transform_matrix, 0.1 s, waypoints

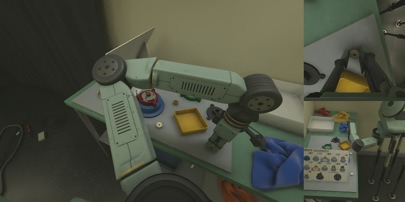R 500 -137 34, 0 0 -100, -85 53 0, 25. Base. Head 18 45. Camera 233 25 459, 67 22 -71, 31 -95 0
matrix: -0.532 -0.847 0.000 0.500 -0.847 0.532 0.002 -0.137 -0.002 0.001 -1.000 0.034; gripper: 0.025
base: 0.000 0.000 0.000
head: 0.314 0.786

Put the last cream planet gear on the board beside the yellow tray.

matrix: -0.532 -0.847 0.000 0.501 -0.847 0.532 0.002 -0.137 -0.002 0.001 -1.000 0.034; gripper: 0.035
head: 0.301 0.784
